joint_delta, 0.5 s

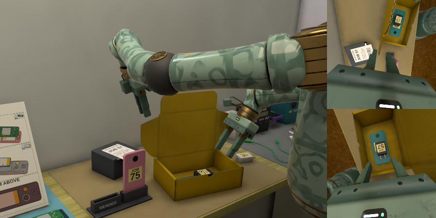R joints 45 38 -71 109 72 -66 14, 410 -59 105, 21 51 -83, 93 -38 1, 56. L joints 77 18 -64 51 121 -117 -43, 575 144 238, -12 -27 -96, -93 37 1, 26. Torso joints 456. Base. Camera -198 879 577, 66 -69 -30, -72 -69 4

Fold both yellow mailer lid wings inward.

R496720559612654581354470 L500499500498499500499500 B500500500
